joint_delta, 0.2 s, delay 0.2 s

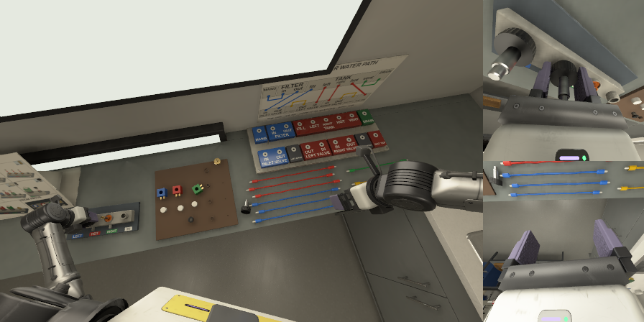R joints -46 138 18 135 84 -38 45, 370 -269 331, 7 5 -100, 52 -85 -1, 94. L joints -26 20 52 94 32 -92 -2, 125 627 63, 0 0 -100, 69 -72 0, 41. Torso joints 612. Base. Head 12 69. Camera 215 12 836, 36 8 -93, 21 -98 0

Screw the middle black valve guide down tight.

R500500500499501500499500 L448545449498559544302491 B500500500
